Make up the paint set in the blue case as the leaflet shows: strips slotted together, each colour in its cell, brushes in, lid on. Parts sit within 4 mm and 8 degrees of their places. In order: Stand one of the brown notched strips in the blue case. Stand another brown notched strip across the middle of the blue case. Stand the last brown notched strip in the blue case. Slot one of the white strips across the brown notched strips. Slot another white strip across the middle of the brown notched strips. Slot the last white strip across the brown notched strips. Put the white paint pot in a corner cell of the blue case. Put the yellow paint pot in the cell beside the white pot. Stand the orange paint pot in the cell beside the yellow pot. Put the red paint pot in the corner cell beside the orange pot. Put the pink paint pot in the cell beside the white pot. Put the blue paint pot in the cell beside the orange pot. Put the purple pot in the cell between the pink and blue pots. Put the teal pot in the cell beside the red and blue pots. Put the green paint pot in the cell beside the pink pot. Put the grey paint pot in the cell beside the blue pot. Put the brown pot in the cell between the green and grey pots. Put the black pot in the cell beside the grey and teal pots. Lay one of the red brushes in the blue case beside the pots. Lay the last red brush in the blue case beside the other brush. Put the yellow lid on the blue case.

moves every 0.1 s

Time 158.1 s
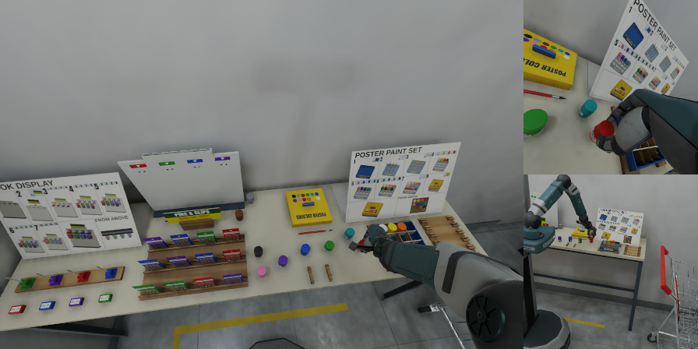C551 R590680322496600502548500587015t515525624i516567625m507543569e561554250 E583552

R531469512500504500500
R543479517500505500500m500500497
R550487520500506499500
R551492520500505499500t502513497m500500497
R551497519500506500500
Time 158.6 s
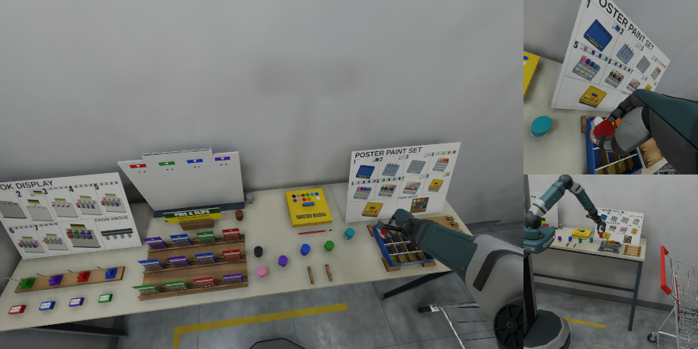C551 R611670330496600502556500583015t515525624i516567625m507544564e567556248 E583552

R551501519500506500500
R551506519500506500500m500502499
R549509518501505499500
R546511516501505499500
R538510513501504500500
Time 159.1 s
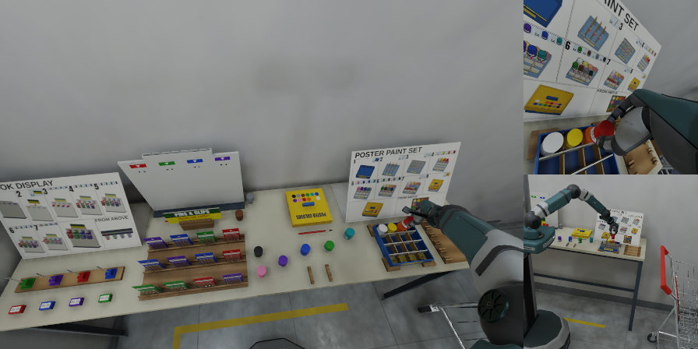C551 R636673340496600502564501577016t515525624i516567625m507545563e578572254 E583552

R528508510501503500500
R516505506
R507502502
hold
R501499499
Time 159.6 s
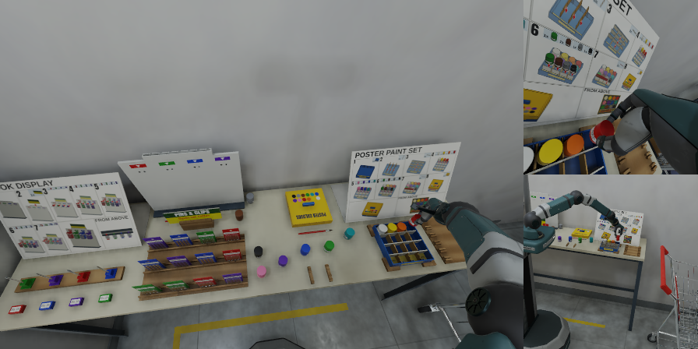C551 R644675343496600503566500575016t515525624i516567625m507545563e582580255 E583552

hold
hold
R500509499
R500519499
R500526499500500500500
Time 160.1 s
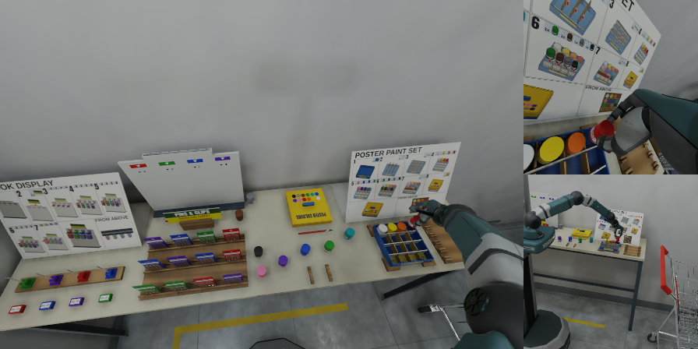C551 R644679342496600503566500575016t515525624i516567625m507545563e583582256 E583552

R500526500
R500522500
R500517500
R500509500
hold
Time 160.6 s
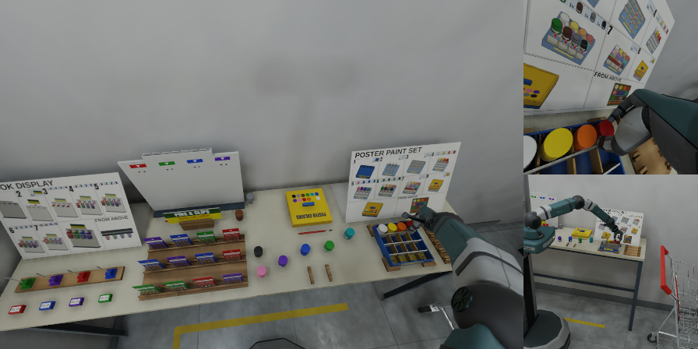C551 R644689342496600503566500575016t515525624i516567625m507545563e584589257 E583552

hold
hold
Rt501507499i500494499
Rt500501500i500500501
Rt500498500i500502500
R500501500t500497500i501503500
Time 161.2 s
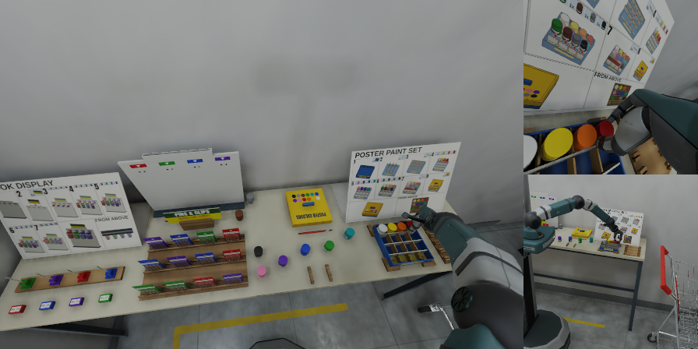C551 R644689342497600503566500575018t515524625i515568626m507545563e584589258 E583552

R500501500
Ri500503500
hold
Ri500503500
Ri500503500
Ri500503500
R500495500
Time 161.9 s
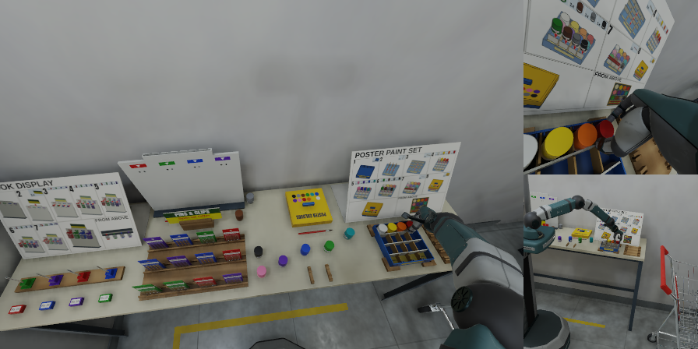C551 R644689342496600503566500575021t515522624i516570625m507545563e584589258 E583552

R499486500i499503501
R490480497500499500500m500499503
R474479493500497500500m500499506
R459485488500495500500i500499500
R451492486500494499500m500500506
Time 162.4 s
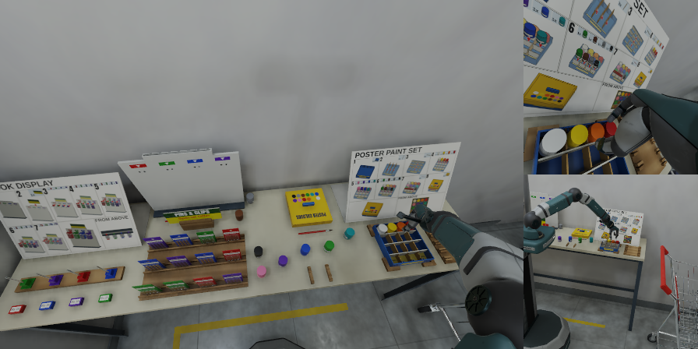C551 R632681339497600503562499578022t515522624i515573626m507544568e579576256 E583552

R448498485500493500500m500500505
R446500486499493500500m499499505
R446500486499493500500
R446500486500493500500
R446500486500493501500
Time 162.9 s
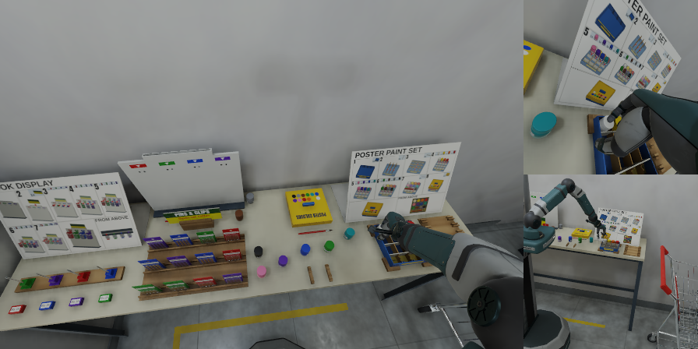C551 R605680331498600503552498585021t515522624i515572626m506543574e568562253 E583552

R446501486500493501500
R446501486500493501500
R446500486500493501500
R446500486500493501500
R446500486500493502500
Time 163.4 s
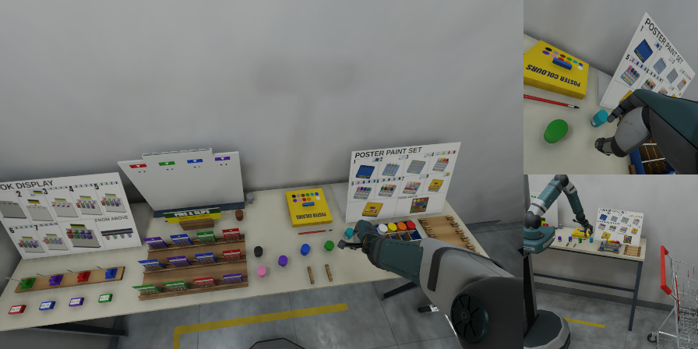C551 R578680324496600503541498591021t515522624i515572626m506543574e557554252 E583552

R446500486500493502500
R446500486500493502500
R445501486500492502500
R445500486501492503500
R445500485501492503500
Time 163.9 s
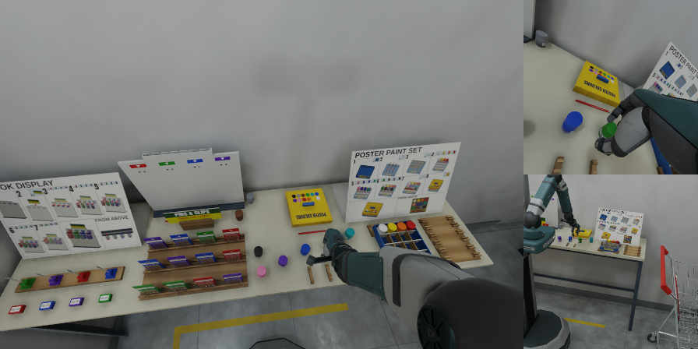C551 R551681317492600504528498596021t515522624i515572626m506543574e545549250 E583552

R446500485500492503500
R445500485500492504500
R445500486500492504500
R445500486500492504500
R445500486500492504500
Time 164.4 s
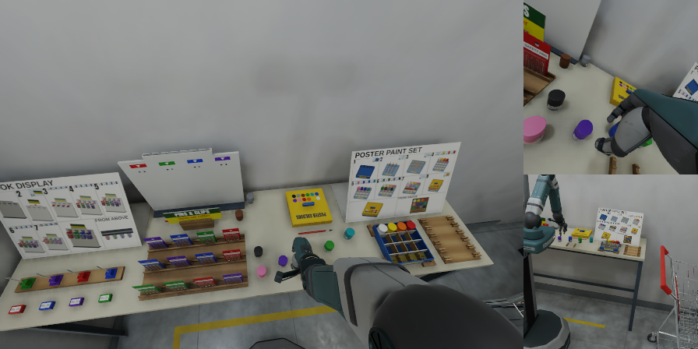C551 R524680309486599503514499599021t515522624i515572626m506543574e533546249 E583552

R447501485500492504500
R450500486500493504500
R458500489500494504500
R468500492499496503500
R480500494499497502500
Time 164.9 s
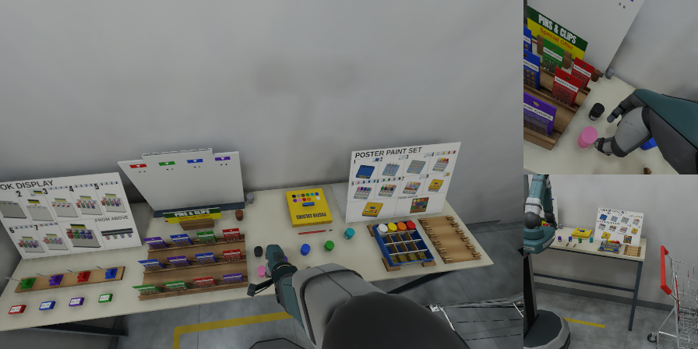C551 R503681304481598501504500600021t515522624i515572626m506543574e522546247 E583552

R490500497
hold
hold
hold
R496505498500499500500t500498500i500502500
R493511497500498500500
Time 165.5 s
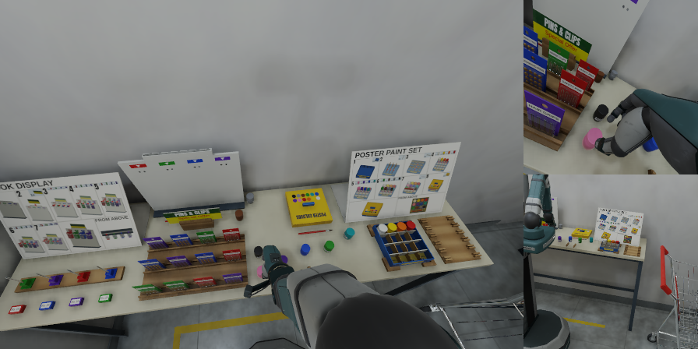C551 R501681303480598500503500600022t515521624i515573626m506543574e521547247 E583552

R494516498
R497517499
R499516499
R500512499
R500506500
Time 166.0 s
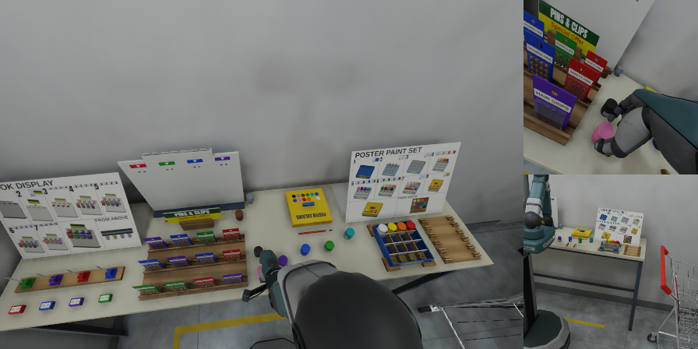C551 R499689302480598500501501600024t515520624i515574626m506543574e518552253 E583552

R500502500
hold
hold
Rt500506500i500494500
hold
Rt500505500i500493500
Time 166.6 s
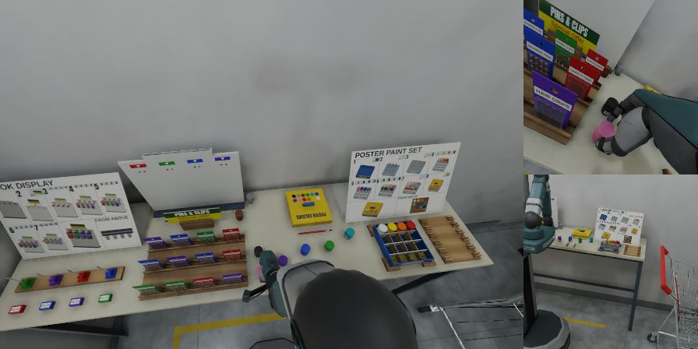C551 R499690303480598500501500600018t515524624i515570626m506543574e518553254 E583552

Rt500505500i500494500
Rt500502500i500495499
Rt501507498i501491497m500500498
Rt501512497i501487496m501500497
Rt501514496m501500497
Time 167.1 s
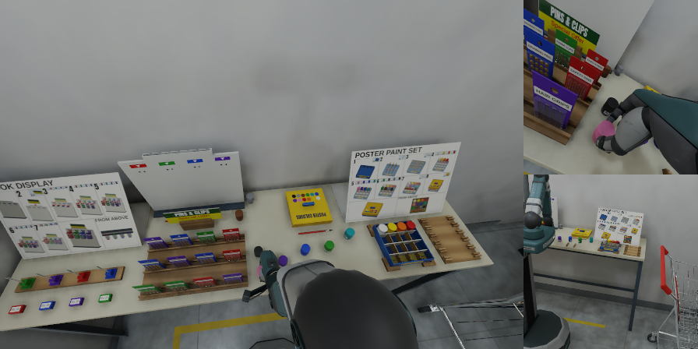C551 R499690303480598500501500600015t515525624i515567625m506543572e518553254 E583552

R500498500t501515496i502487497m500500497
R500490500m500500497
R501479500m500500497
R506468501500501500500t501513497m500500497
R513463502500503499500
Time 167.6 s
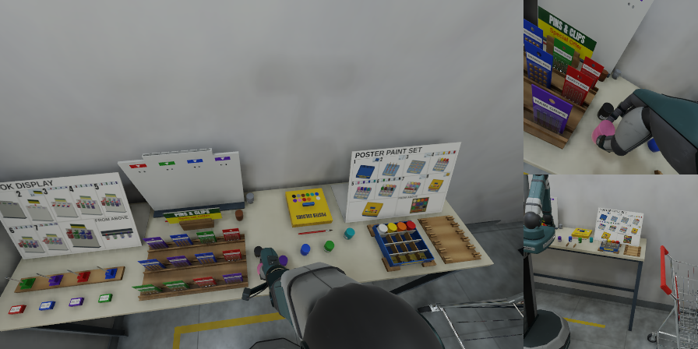C551 R500682303480598500502500600014t515526624i516567626m507543568e520547248 E583552

R529471506500506499500m500500497
R544485510500509498500
R553496513500511498500
R555500514500512498500m500501498
R556501512500512498500
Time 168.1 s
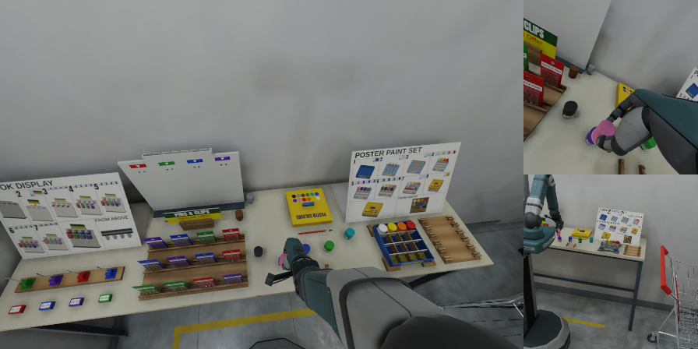C551 R521674308483598503517500598014t515526624i516567626m507544564e531542243 E583552

R557500512500512498500
R558500513501512498500
R558501513500511498500
R558501513500511499500
R558500513500511499500
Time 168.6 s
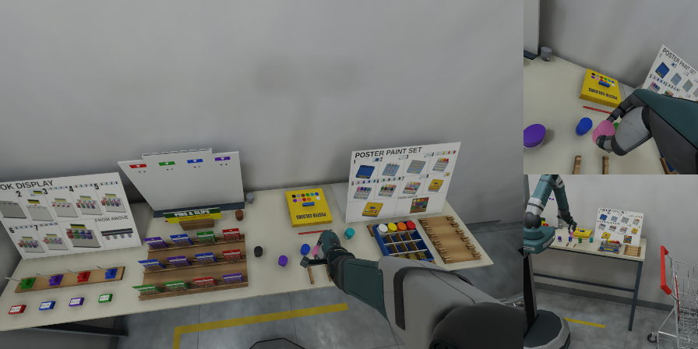C551 R549674314486599506537500593015t515526624i516567626m507544563e543544245 E583552

R558500512500511499500
R558501512500511500500
R557501512501511500500
R557500511501511500500
R557500511501511500500
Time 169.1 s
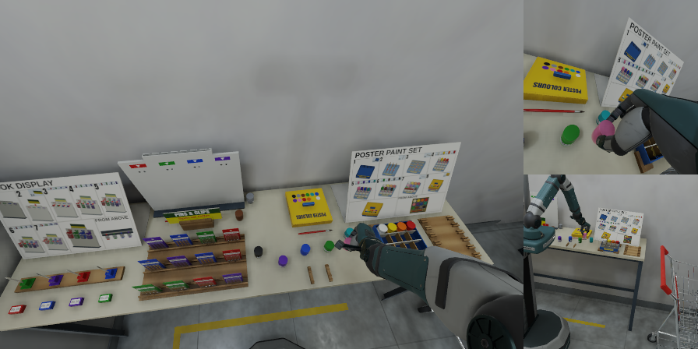C551 R577675321487599509554499584015t515526624i516567626m507544563e555548247 E583552

R557501511500511501500
R557500512501511501500
R556500512501510501500
R553500510501509501500
R548500509501509501500
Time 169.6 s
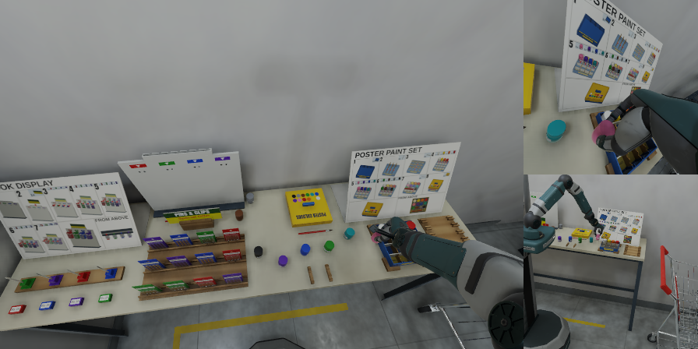C551 R605675327487598512569501572015t515526624i516567626m507544563e566556249 E583552

R538500507502507501500
R527500504501505500500
R514500501
hold
hold
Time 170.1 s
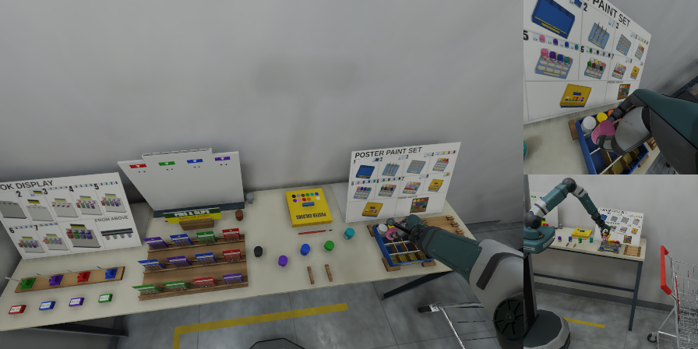C551 R617675330487598514574501567015t515526624i516567626m507544563e571560250 E583552

hold
R501509500
R501519500
R501526500
R501526500
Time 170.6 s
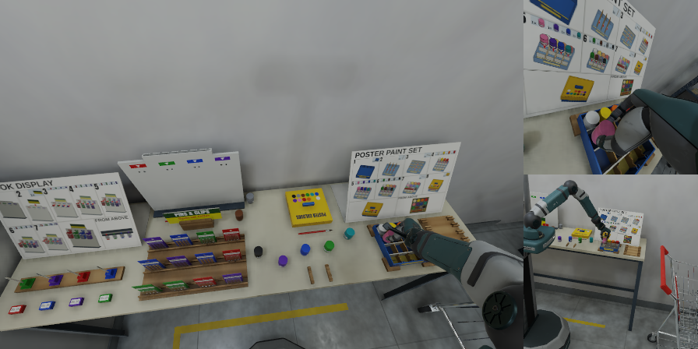C551 R617683330487598514574500567015t515526624i516567626m507544563e573564252 E583552

R500523500
R500518500
R500509500
R500502500
hold
hold
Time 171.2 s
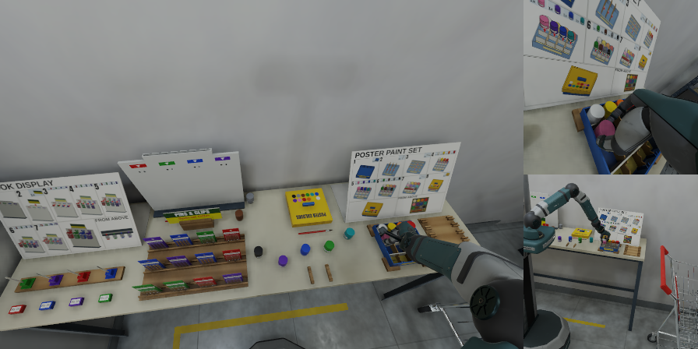C551 R617689330487598514574500567015t515526624i516567626m507544563e575569254 E583552

Rt500506499i501493499
Rt500499500i500499500
Rt500498500i500502500
Rt500495500i500504500
hold
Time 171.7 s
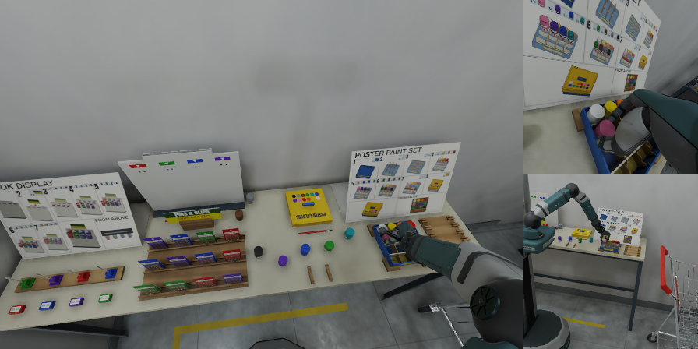C551 R617689330487598514574500567017t515525624i516571626m507544563e575569254 E583552

R500501499
Rt500496500
hold
R499496500t500495501
R499487500t500495501
R490480499500498499500t500498501m500500502
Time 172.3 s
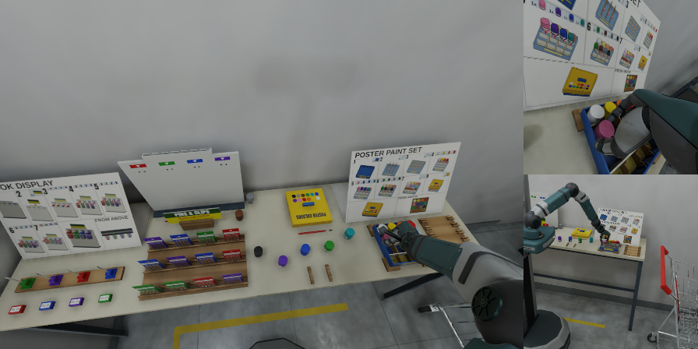C551 R617687330487598514574501567024t515520624i516572626m507544563e574567254 E583552

R475479497500495499500t500501500i500500499m500499506
R460485495499492498500t500502500m500500506
R451492494498490498500m500500506
R446498494498489498500m500500505
R445500495498488499500m500500504
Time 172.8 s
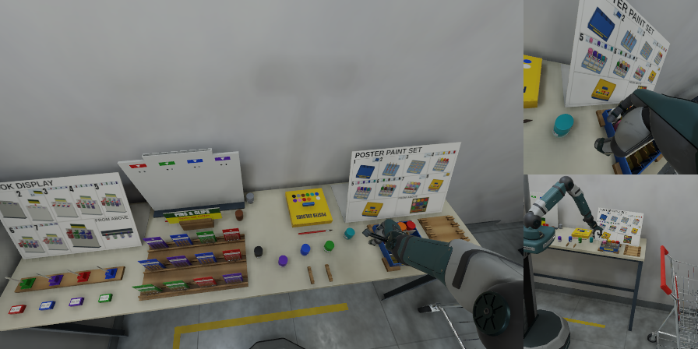C551 R597680327488599511564499577022t516521625i516572625m507544572e565557252 E583552

R445500495499488499500
R445499495499488499500
R444500494499488499500
R444500494499488499500
R444500494499488500500m500500501
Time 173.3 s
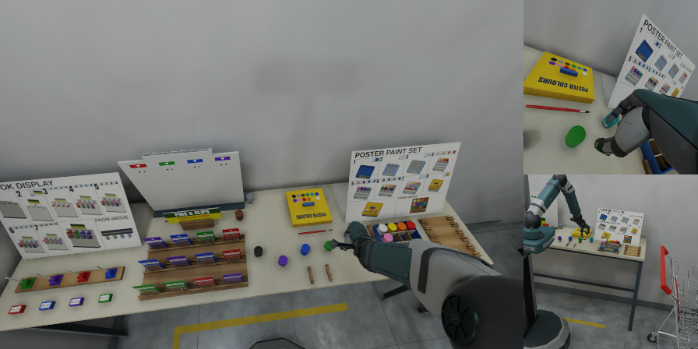C551 R570681324489599507546499589022t516521625i516572625m507544574e553552252 E583552

R444500494499489500500
R446500494500489500500
R450500495500489500500
R458500496499491500500
R468500497499493500500
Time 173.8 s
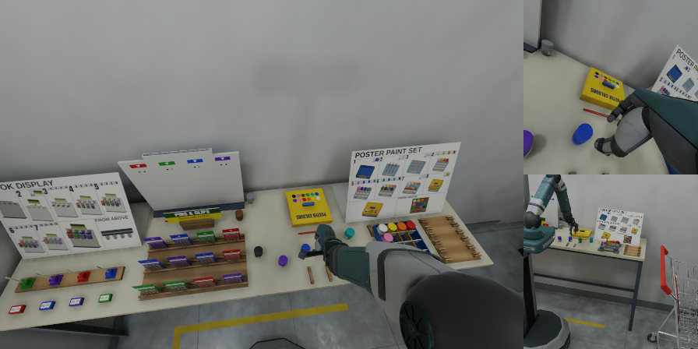C551 R545681321489599503528500596022t516521625i516572625m507544574e541550252 E583552

R480500498
R490500499
hold
R498500500500500500500
R499500500
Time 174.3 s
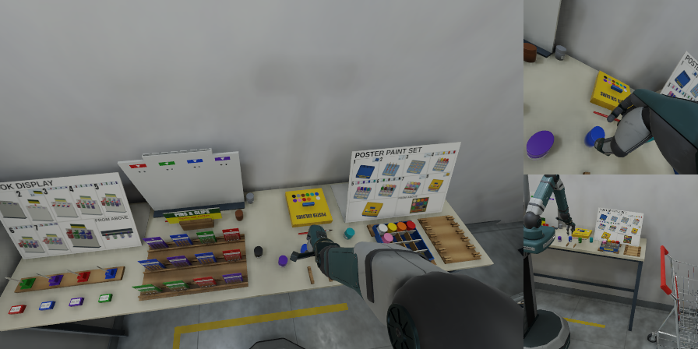C551 R540681321488599503525500597022t516521625i516572625m507544574e539549252 E583552

hold
Rt499498500i499502500
R500506501
R499512502
R499516501t500499500
R500517500
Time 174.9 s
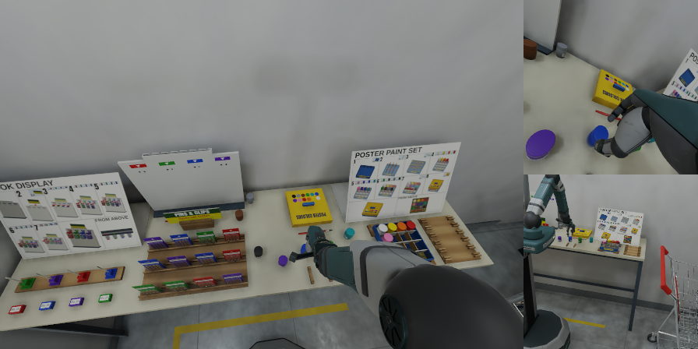C551 R539685321488599503525500597025t515519624i515574625m507544574e539552254 E583552

R500515500
R500511500
R500506500
hold
hold
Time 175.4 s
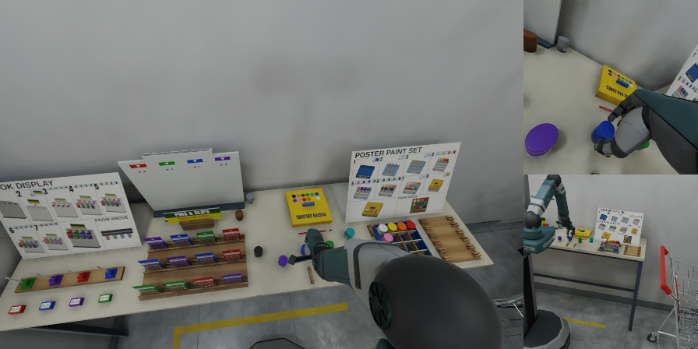C551 R539690321488599503525500597025t515519624i515574625m507544574e539556258 E583552

hold
Rt500506500i500490500
hold
Rt500505500i500495500
Rt500501500i500499500
Rt500506499i501494499m500500499
